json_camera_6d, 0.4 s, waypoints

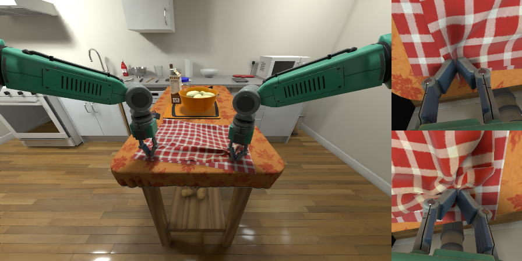R 149 97 487, 0 85 53, 90 23 -37, 3. L -173 83 499, 0 85 53, 100 2 -3, 3. Base. Head 0 32. Camera 1254, 0 -85 -53
{"right": {"position": [0.149, 0.097, 0.487], "rotation": [0.437, -0.473, 0.765, 0.900, 0.230, -0.371], "gripper": 0.003}, "left": {"position": [-0.173, 0.083, 0.499], "rotation": [0.033, -0.527, 0.849, 0.999, 0.021, -0.025], "gripper": 0.003}, "base": [0.000, 0.000, 0.000], "head": [0.001, 0.550]}

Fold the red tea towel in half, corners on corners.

{"right": {"position": [0.150, 0.075, 0.472], "rotation": [0.420, -0.476, 0.772, 0.907, 0.220, -0.358], "gripper": 0.000}, "left": {"position": [-0.174, 0.064, 0.489], "rotation": [0.033, -0.527, 0.849, 0.999, 0.021, -0.026], "gripper": 0.000}, "base": [0.000, 0.000, 0.000], "head": [0.004, 0.550]}
